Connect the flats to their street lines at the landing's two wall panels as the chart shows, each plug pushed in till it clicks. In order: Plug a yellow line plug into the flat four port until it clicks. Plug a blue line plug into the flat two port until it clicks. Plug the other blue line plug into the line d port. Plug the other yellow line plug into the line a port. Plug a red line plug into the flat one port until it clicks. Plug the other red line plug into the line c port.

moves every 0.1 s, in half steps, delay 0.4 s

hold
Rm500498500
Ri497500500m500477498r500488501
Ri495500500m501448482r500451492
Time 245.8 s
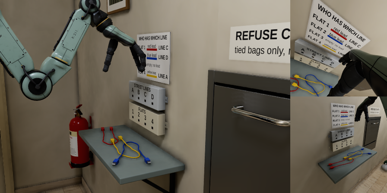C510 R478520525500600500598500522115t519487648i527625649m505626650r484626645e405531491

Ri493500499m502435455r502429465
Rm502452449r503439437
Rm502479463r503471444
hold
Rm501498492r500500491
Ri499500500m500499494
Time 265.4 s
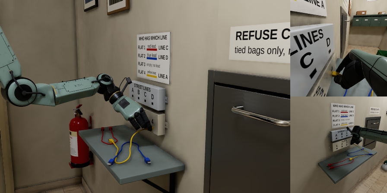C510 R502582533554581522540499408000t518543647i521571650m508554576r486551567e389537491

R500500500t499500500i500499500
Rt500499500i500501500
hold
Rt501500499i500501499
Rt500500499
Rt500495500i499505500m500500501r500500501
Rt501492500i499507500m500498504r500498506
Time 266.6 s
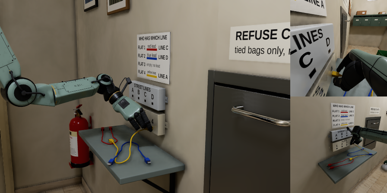C510 R502582532554581522540499408013t519534648i520579649m508552580r487550572e389537491

R453474465494494510500t500501500i500499500m500500502r500500501
R442474452488484521500t500503500i500498500m501500500
R451484453481476533500t500507499i500494499m500500497r500500498
R466498464474472540500t500497501i499502501m500500501r500500501
R475506471467470541500i499503501
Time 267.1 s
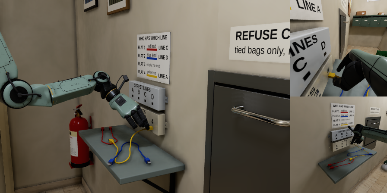C510 R495578528550584522542498409006t520538647i521576649m508552588r487549578e384539487

R479510476464468541500
R480512479462468538500i500501500
R480512479459468534500
R479516481457468533500
R481520482455468529500
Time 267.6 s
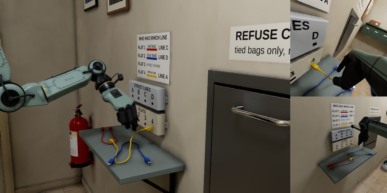C510 R483578518513599506565496425011t520535649i520578650m508552590r487549580e384540485

R480522483454468526500
R478526482452468523500
R476530481452468518500
R473536479452470514500
R472540477459474511500
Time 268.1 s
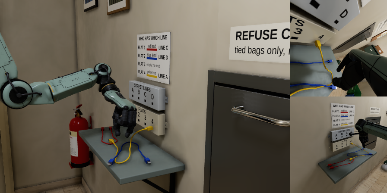C510 R476582510488593464587493451012t520534649i521578650m508552590r487549580e388538489

R473544475468480507500
R481538482484490504500
R487528487
R494516494500500500500
hold
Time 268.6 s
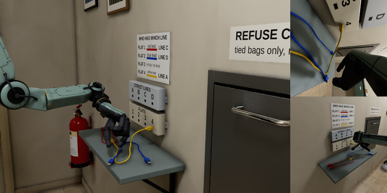C510 R469592503491568427597490480012t520534649i521578650m508552590r487549580e383540488

hold
hold
hold
R500504488
R502510478501500498500
R500520477
